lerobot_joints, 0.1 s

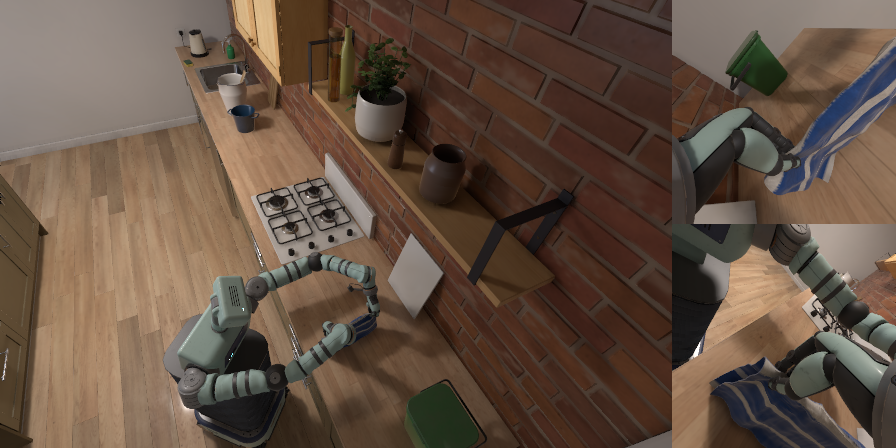R joints 113 2 -47 35 154 -126 -31, 472 164 132, 0 1 -100, -76 66 1, 0, tips 13 30 104, 19 39 105, 3 37 105. L joints 80 72 -38 75 125 -93 8, 621 326 133, 1 -1 -100, -75 66 -1, 0, tips 12 -28 105, 18 -39 104, 4 -38 105. Torso joints 175. Camera 697 -514 1590, -21 65 -73, 94 34 3
{"right_j1.pos": 112.8, "right_j2.pos": 2.0, "right_j3.pos": -46.6, "right_j4.pos": 34.6, "right_j5.pos": 154.3, "right_j6.pos": -125.7, "right_j7.pos": -31.1, "right_grip.pos": 0, "right_thumb_x.pos": 12.8, "right_thumb_y.pos": 30.0, "right_thumb_z.pos": 104.3, "right_index_x.pos": 19.4, "right_index_y.pos": 39.4, "right_index_z.pos": 104.6, "right_middle_x.pos": 2.5, "right_middle_y.pos": 37.1, "right_middle_z.pos": 104.6, "left_j1.pos": 79.6, "left_j2.pos": 71.6, "left_j3.pos": -37.6, "left_j4.pos": 75.2, "left_j5.pos": 125.1, "left_j6.pos": -93.2, "left_j7.pos": 8.4, "left_grip.pos": 0, "left_thumb_x.pos": 12.4, "left_thumb_y.pos": -27.7, "left_thumb_z.pos": 105.2, "left_index_x.pos": 17.8, "left_index_y.pos": -38.5, "left_index_z.pos": 104.3, "left_middle_x.pos": 4.3, "left_middle_y.pos": -38.0, "left_middle_z.pos": 105.4, "t1.pos": 175.5}

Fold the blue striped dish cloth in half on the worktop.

{"right_j1.pos": 109.4, "right_j2.pos": 1.5, "right_j3.pos": -47.3, "right_j4.pos": 41.2, "right_j5.pos": 149.9, "right_j6.pos": -120.2, "right_j7.pos": -30.5, "right_grip.pos": 0, "right_thumb_x.pos": 14.6, "right_thumb_y.pos": 49.4, "right_thumb_z.pos": 96.7, "right_index_x.pos": 15.5, "right_index_y.pos": 27.3, "right_index_z.pos": 98.5, "right_middle_x.pos": 4.6, "right_middle_y.pos": 31.7, "right_middle_z.pos": 101.3, "left_j1.pos": 73.6, "left_j2.pos": 75.5, "left_j3.pos": -35.6, "left_j4.pos": 79.9, "left_j5.pos": 125.7, "left_j6.pos": -90.0, "left_j7.pos": 6.6, "left_grip.pos": 1, "left_thumb_x.pos": 15.2, "left_thumb_y.pos": -51.1, "left_thumb_z.pos": 96.5, "left_index_x.pos": 15.7, "left_index_y.pos": -26.0, "left_index_z.pos": 98.5, "left_middle_x.pos": 4.3, "left_middle_y.pos": -31.4, "left_middle_z.pos": 101.5, "t1.pos": 175.4}
